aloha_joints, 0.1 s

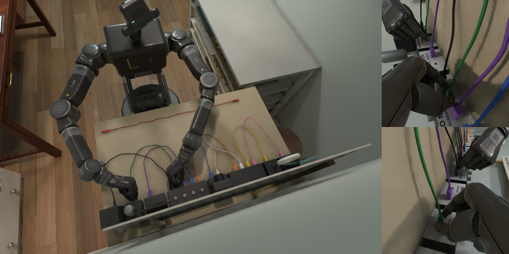R joints 100 34 -84 52 128 -41 -113, 795 -194 37, 77 8 -64, -7 100 5, 1, tips 19 36 125, 15 60 127, 7 45 63, -11 43 55, -22 42 51. L joints 105 14 -95 51 108 -31 -82, 797 13 36, 76 0 -65, 3 100 4, 1, tips 16 -36 124, 16 -59 126, 7 -45 62, -10 -43 56, -22 -42 51. Torso joints 130. Base. Camera 954 -30 997, -39 18 -90, 30 95 6
[1.838, 0.245, -1.655, 0.892, 1.879, -0.534, -1.424, 0.02, 0.016, -0.036, 0.124, 0.016, -0.059, 0.126, 0.007, -0.045, 0.062, -0.010, -0.043, 0.056, -0.022, -0.042, 0.051, 1.739, 0.586, -1.464, 0.906, 2.237, -0.722, -1.973, 0.01, 0.019, 0.036, 0.125, 0.015, 0.060, 0.127, 0.007, 0.045, 0.063, -0.011, 0.043, 0.055, -0.022, 0.042, 0.051, 0.130, 0.000, 0.000, 0.000]

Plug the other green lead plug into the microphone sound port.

[1.849, 0.264, -1.674, 0.938, 1.857, -0.519, -1.380, 0.06, 0.016, -0.032, 0.124, 0.015, -0.060, 0.125, 0.007, -0.045, 0.063, -0.010, -0.043, 0.056, -0.022, -0.042, 0.051, 1.742, 0.609, -1.473, 0.953, 2.225, -0.703, -1.946, 0.07, 0.019, 0.033, 0.125, 0.015, 0.063, 0.126, 0.007, 0.045, 0.063, -0.011, 0.043, 0.055, -0.022, 0.042, 0.051, 0.130, 0.000, 0.000, 0.000]
